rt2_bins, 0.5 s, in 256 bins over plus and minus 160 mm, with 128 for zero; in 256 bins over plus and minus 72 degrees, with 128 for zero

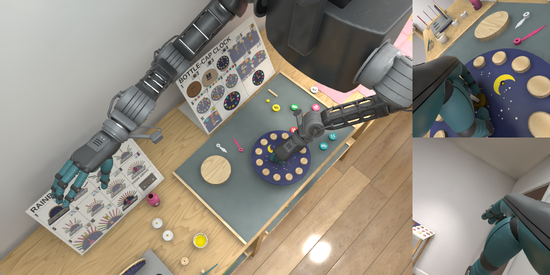R 747 -84 649, 72 16 -67, 67 6 74, 96, tips 15 -12 123, 21 106 124, 4 106 125, -13 107 122. L 166 63 39, 0 1 -100, -98 21 0, 13, tips 17 -27 107, 18 -67 108, 6 -44 74, -10 -40 66. Base. Camera 677 313 1439, -24 -34 -91, -71 70 -8

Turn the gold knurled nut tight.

0 128 128 128 128 128 128 0 128 128 128 128 128 128 128 128 128 128 128 128 130 126 128 128 128 77 255 129 116 121 130 142 120 128 128 126 128 128 126 128 128 128
